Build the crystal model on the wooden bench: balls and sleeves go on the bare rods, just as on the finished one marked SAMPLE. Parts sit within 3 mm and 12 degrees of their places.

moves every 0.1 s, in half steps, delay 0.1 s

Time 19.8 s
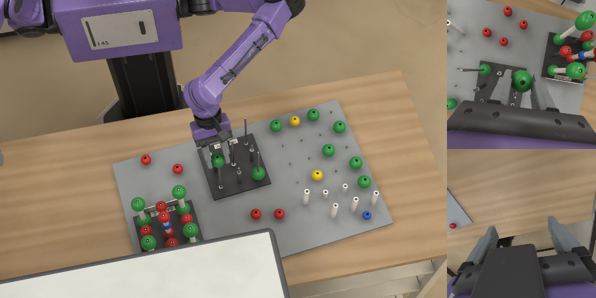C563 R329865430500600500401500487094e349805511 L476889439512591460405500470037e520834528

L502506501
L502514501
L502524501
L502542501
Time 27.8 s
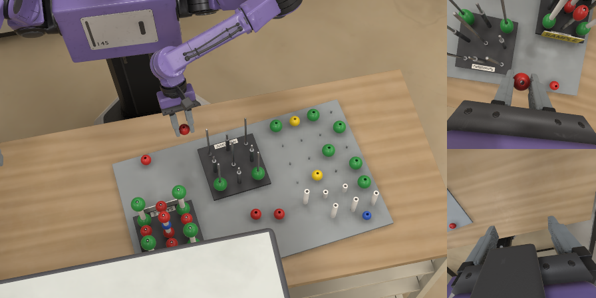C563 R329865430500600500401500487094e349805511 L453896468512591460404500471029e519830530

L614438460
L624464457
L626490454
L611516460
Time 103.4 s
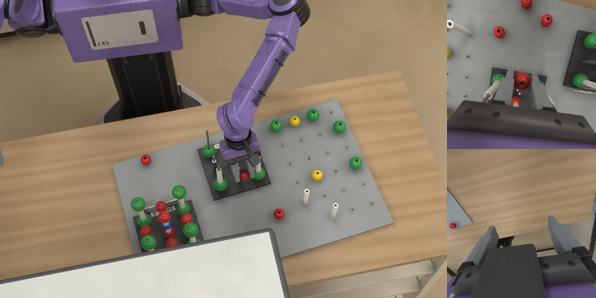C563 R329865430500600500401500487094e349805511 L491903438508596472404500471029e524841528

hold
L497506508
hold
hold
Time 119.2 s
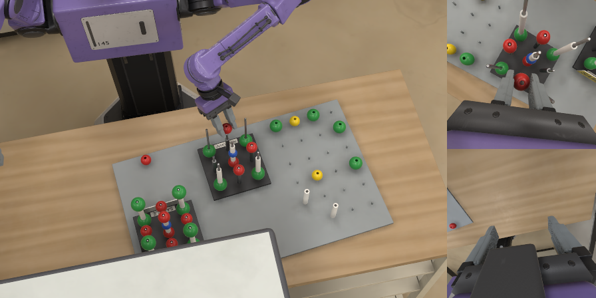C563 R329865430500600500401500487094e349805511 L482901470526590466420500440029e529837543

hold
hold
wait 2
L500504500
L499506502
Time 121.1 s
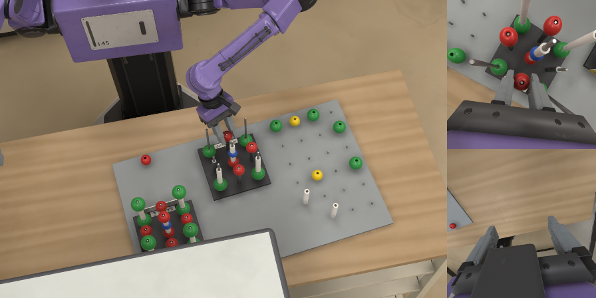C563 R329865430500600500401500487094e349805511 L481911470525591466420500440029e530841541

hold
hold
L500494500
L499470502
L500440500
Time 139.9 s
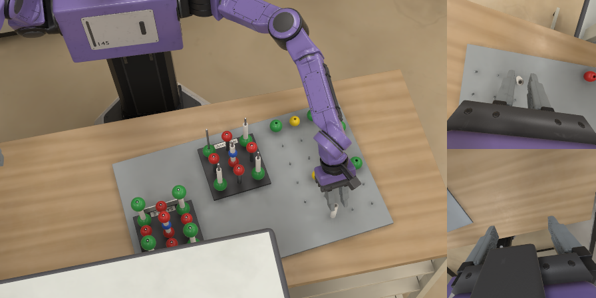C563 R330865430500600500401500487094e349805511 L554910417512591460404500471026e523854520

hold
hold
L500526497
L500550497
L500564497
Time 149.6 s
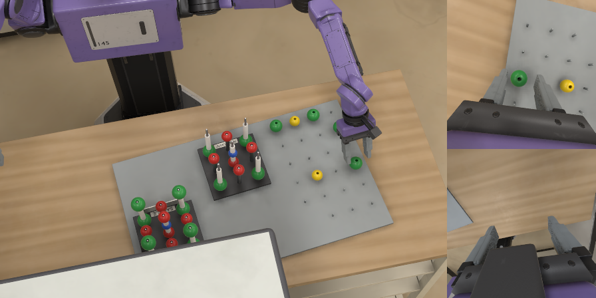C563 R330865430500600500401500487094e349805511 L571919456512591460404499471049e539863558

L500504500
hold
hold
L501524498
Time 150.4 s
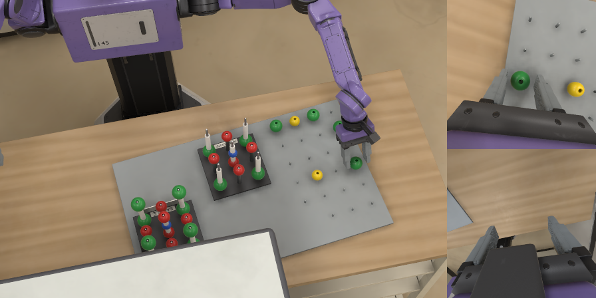C563 R329865430500600500401500487094e349805511 L572926456512591460404500471049e539863557

hold
hold
hold
hold
L500500500500500500479
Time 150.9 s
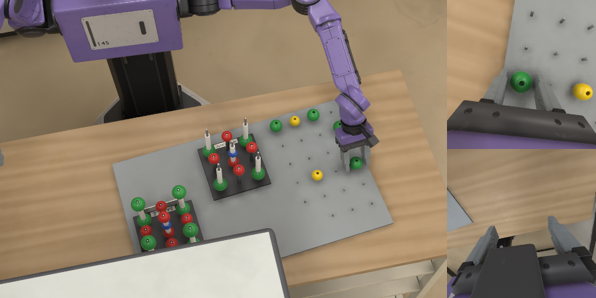C563 R329865430500600500401500487094e349805511 L572930456512590459404500471049e539863556

hold
hold
hold
L500484500
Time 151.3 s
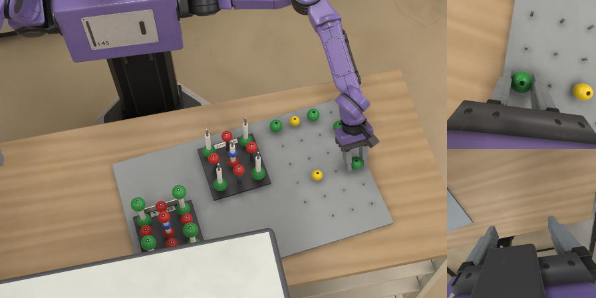C563 R329865430500600500401500487094e349805511 L572930456512590459404500470037e539863556

L500458500
L490426500
L474398498
L449384495
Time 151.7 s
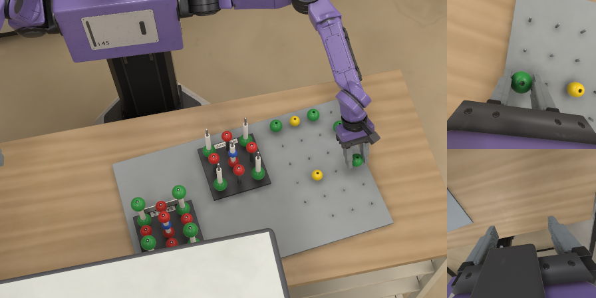C563 R330865430500600500401500487094e349805511 L571923456512590459404500471037e539863557

L425384490
L405394487
L391406487
L379418486
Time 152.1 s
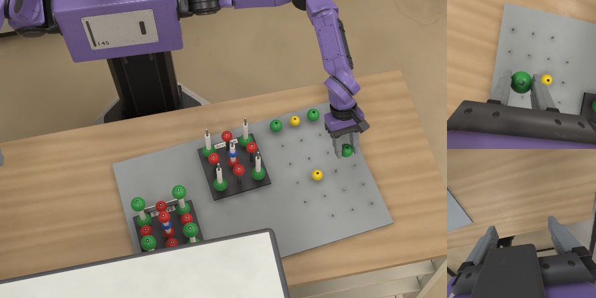C563 R329865430500600500401500487094e349805511 L560906454513590459404500470037e539862559

L372426486
L366434484
L363444484
L360450484
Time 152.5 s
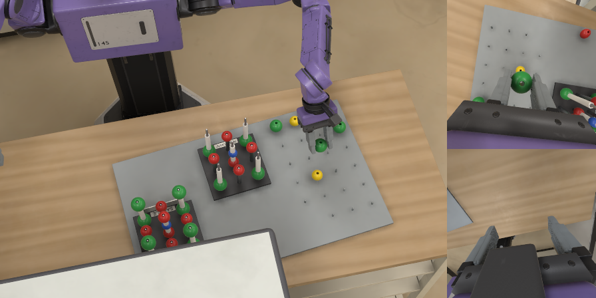C563 R329865430500600500401500487094e349805511 L541895452513590459405500470037e538858558

L359456483
L357464485
L357472485
L372486485
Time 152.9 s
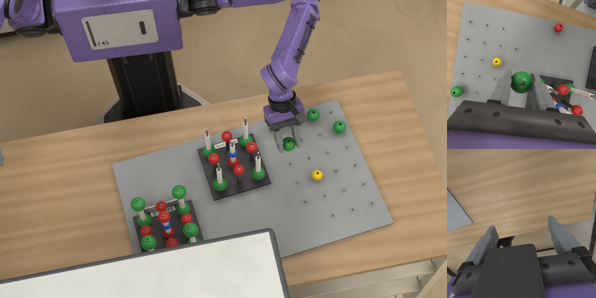C563 R329865430500600500401500487094e349805511 L519888450513590459405500470037e536850553

L397502489
L429512492
L461512496
L484508498
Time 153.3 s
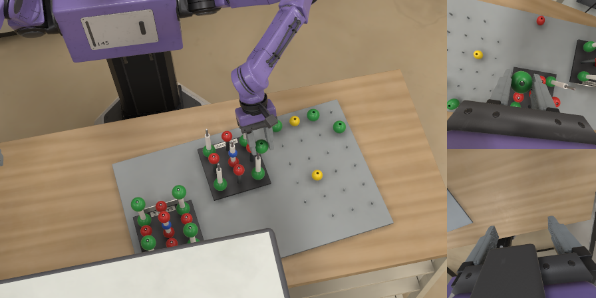C563 R329865430500600500401500487094e349805511 L504888448513591460405500470037e533843546

hold
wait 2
L500502500
L500506497
L500514497
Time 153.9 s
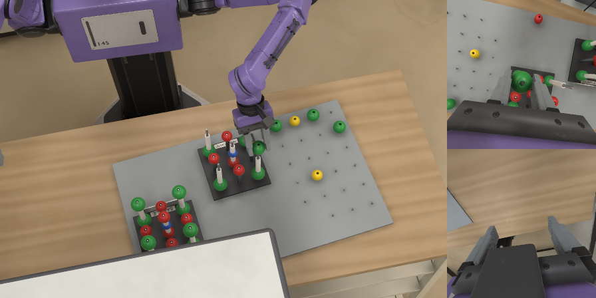C563 R329865430500600500401500487094e349805511 L502889448512591459404500471037e532843545

L498524499
L500532500
L500540500
L500540500
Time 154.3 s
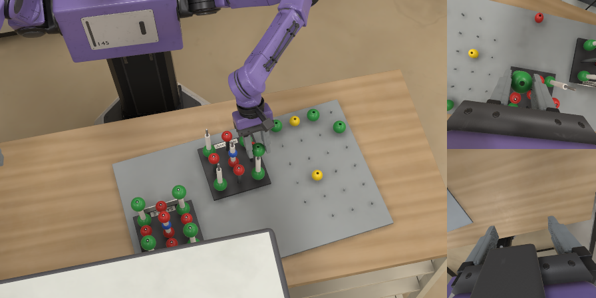C563 R329865430500600500401500487094e349805511 L502891447513590459404500470037e532843545

L500536500
L499526502
hold
hold
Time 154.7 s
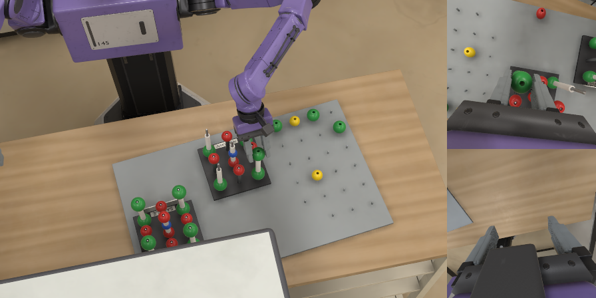C563 R329865430500600500401500487094e349805511 L502897447512591459404500471037e533845545

hold
hold
L500498500500500500510
hold
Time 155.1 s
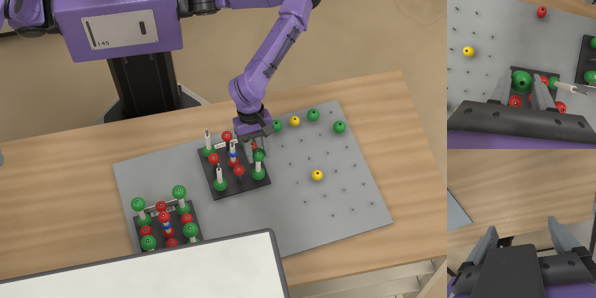C563 R329865430500600500401500487094e349805511 L502898447513590459404500471037e533846545

L500498500
hold
L500496500
L500472500
L505444504
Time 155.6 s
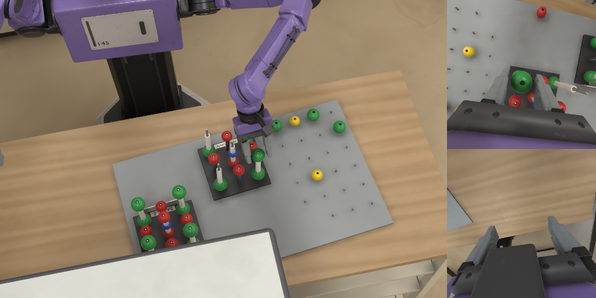C563 R329865430500600500401500487094e349805511 L502898447513590459404500471047e533845545

L525426516500498500500
L551430535502494501500
L584456554502490501500
L606486568500486500503
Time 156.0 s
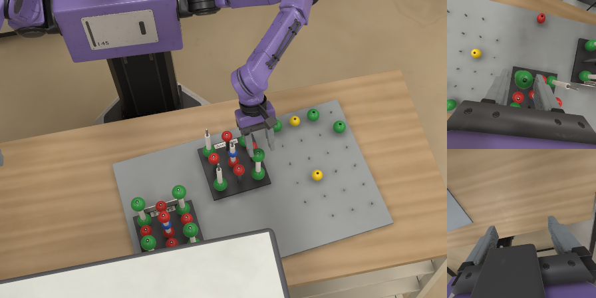C563 R329865430500600500401500487094e349805511 L505889449513590459405500470047e533844548

L619514577500484500500
L623532580501484498500
L623542580503484500500
L623548580503484500500e505624568
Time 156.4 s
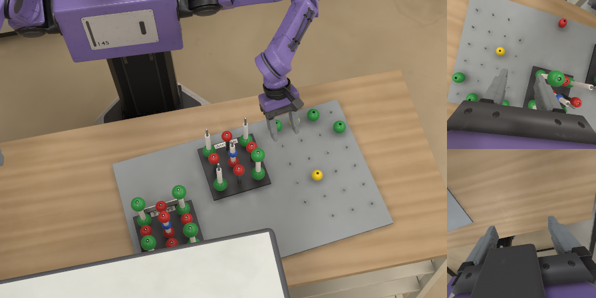C563 R330865430500600500401500487094e349805511 L522888460515590460407499463050e538857560

L623554580503484500500
L621560581501484498500
L620568580501484498500
L615576577501484498500
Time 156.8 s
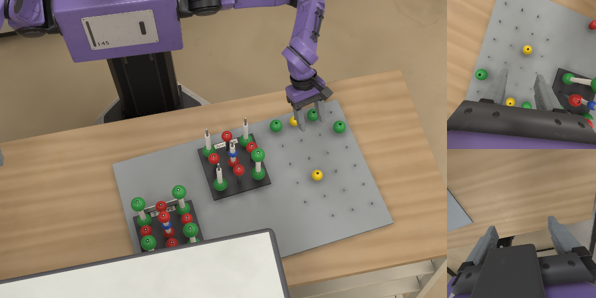C563 R329865430500600500401500487094e349805511 L541895471518591461410499456050e538876571

L604590568501486498500
L591602559501488498500
L565602543501490498500
L542592528
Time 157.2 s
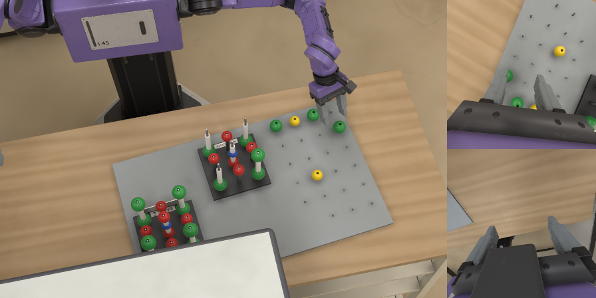C563 R329865430500600500401500487094e349805511 L557908482521590463414499449050e534888580

L521562515
L508534506
hold
L500504500
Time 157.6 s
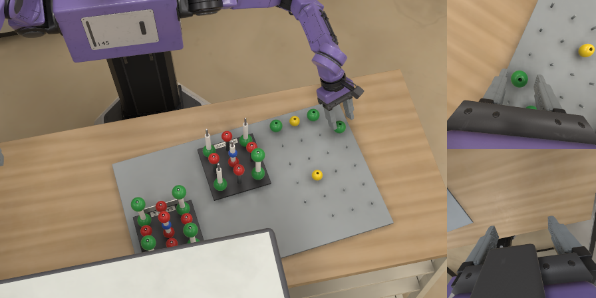C563 R330865430500600500401500487094e349805511 L563920486522591464415499447050e531894584

hold
hold
L500524500
L500546500
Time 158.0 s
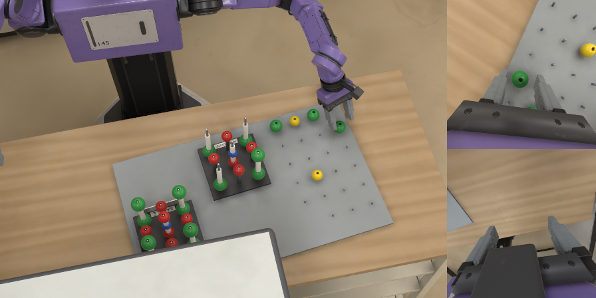C563 R329865430500600500401500487094e349805511 L563920486522590464415500447050e531894584

L500558500
L500554500
L500536500
hold
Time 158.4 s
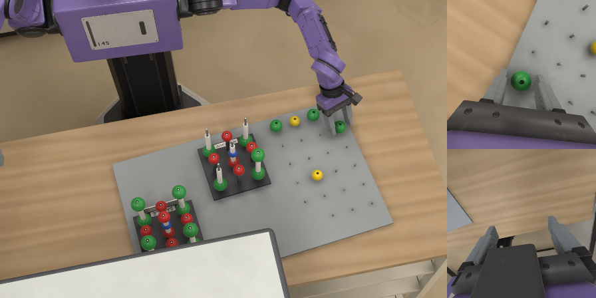C563 R330865430500600500401500487094e349805511 L563928486522591464415500447050e530896585

hold
hold
hold
L500500500500500500478
hold
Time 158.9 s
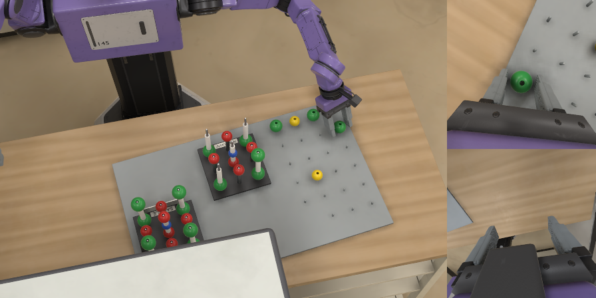C563 R329865430500600500401500487094e349805511 L563930486522590464415500447050e529897585

hold
hold
L500486500
L500460500
L492426497
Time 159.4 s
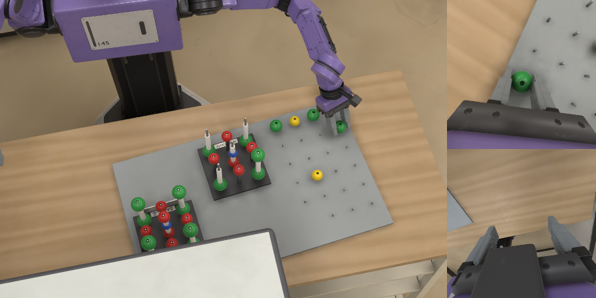C563 R329865430500600500401500487094e349805511 L563929486522590464415500447036e529897585

L483396490500502500500
L464382481
L445382470503506500500
L425390460502506501500
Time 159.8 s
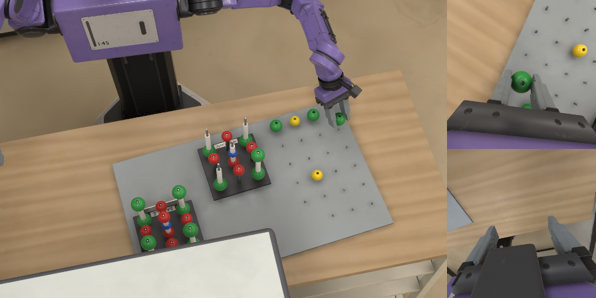C563 R329865430500600500401500487094e349805511 L560914484522590463415500448036e532892583

L411402452500508500500
L400414447500508500500
L393426444500510500500
L387436442500510500500
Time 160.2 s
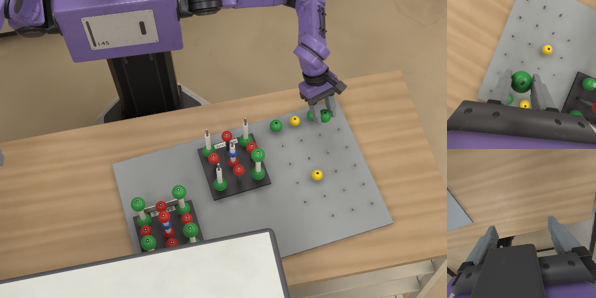C563 R329865430500600500401500487094e349805511 L547899477521591463413500451036e536882576

L383444439500512500500
L380450437499512502500
L378456436499512502500
L378460436499510502500
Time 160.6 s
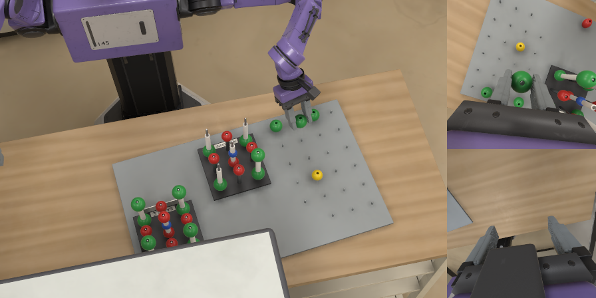C563 R329865430500600500401500487094e349805511 L529890467519591462410501456036e539869566

L377466435499510502500
L375472433499512502500
L374478432499512502500
L372484431499512502500
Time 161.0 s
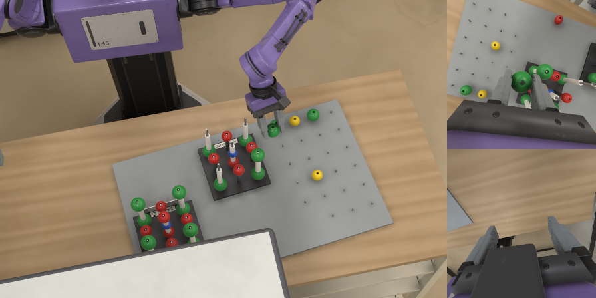C563 R329865430500600500401500487094e349805511 L510885458517591462408501461036e537852555

L372488431499512502500
L372496431499512502500
L374506432499512502500
L388518440499510502500
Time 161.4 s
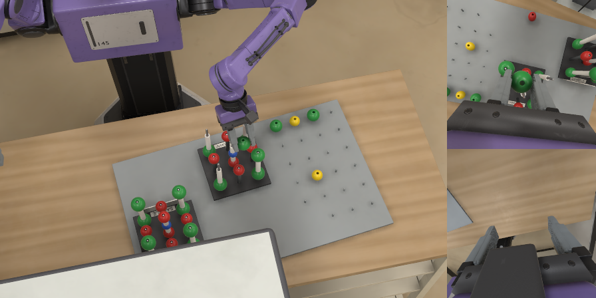C563 R329865430500600500401500487094e349805511 L490883447515591461406501466036e530840540

L413532453498508503500
L445534470498506503500
L472524484
hold
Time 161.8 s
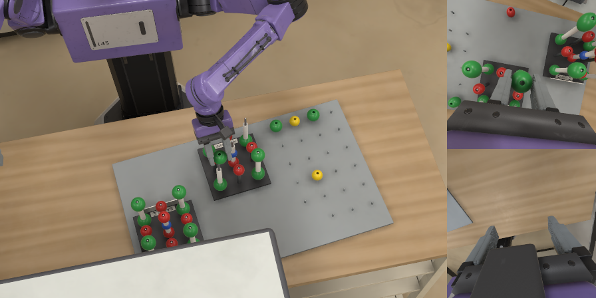C563 R329865430500600500401500487094e349805511 L477888440513591460405500470036e522836529

hold
hold
hold
L500504497
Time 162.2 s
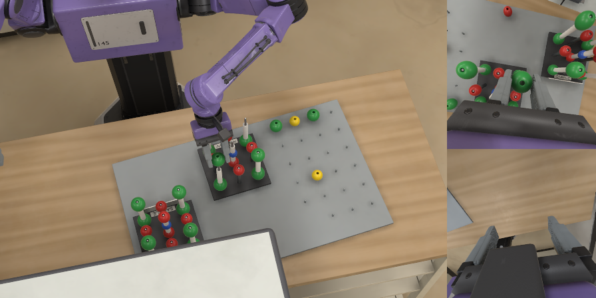C563 R329865430500600500401500487094e349805511 L476888440512591460404499471036e522837528

L500508497
L500516497
L498522499
L498532499
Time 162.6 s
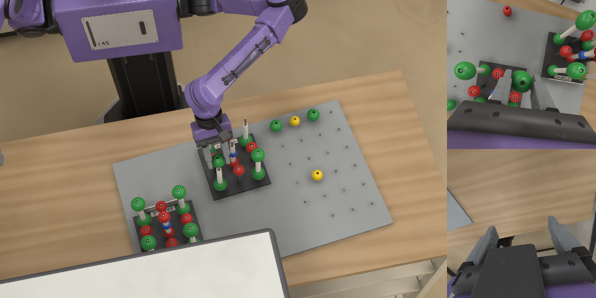C563 R329865430500600500401500487094e349805511 L476890439512591460404499471036e522837527

L500540500
L500542500
L499536502
L499524502
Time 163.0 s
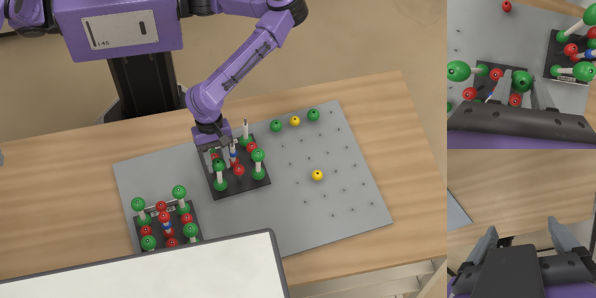C563 R329865430500600500401500487094e349805511 L476896439512591460404499471036e522839526

hold
hold
hold
hold
L500500500500500500511
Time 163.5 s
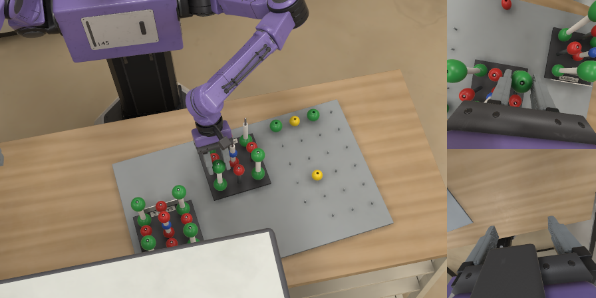C563 R329865430500600500401500487094e349805511 L476898439512591459404499471036e523840526

hold
hold
hold
L500486500
L502460497
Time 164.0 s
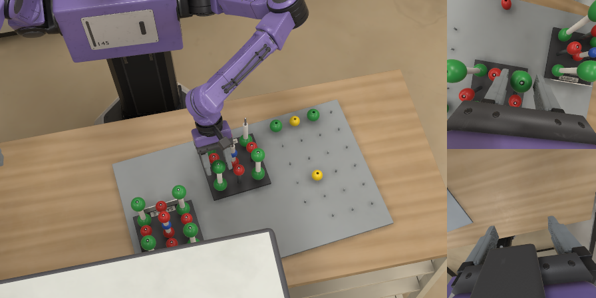C563 R329865430500600500401500487094e349805511 L476898439512591459404499471047e523840526

L515442479
L536440447
L560458418501500498495
L576480397
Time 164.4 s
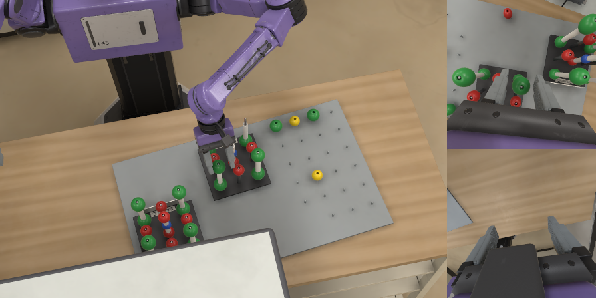C563 R329865430500600500401500487094e349805511 L479890435512591460404499471047e522838526

L583504387
L584524385
L583540387
L582554391
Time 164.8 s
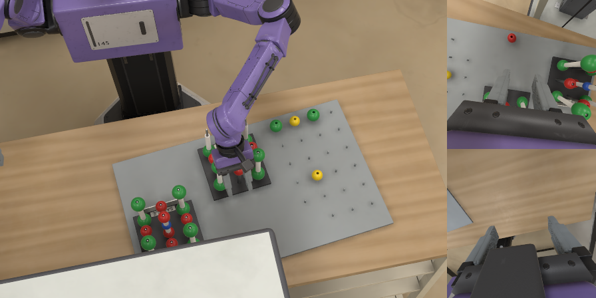C563 R329865430500600500401500487094e349805511 L491890418512591461404500471042e517839519

L577568395
L571584403
L561600416
L551614431
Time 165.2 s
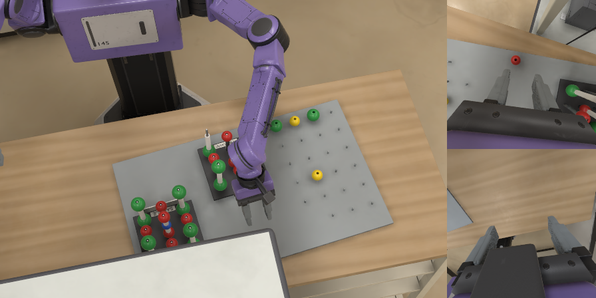C563 R329865430500600500401500487094e349805511 L502901402512591461404500471042e510847508

L538616451
L524606471
L513580485
L505550494
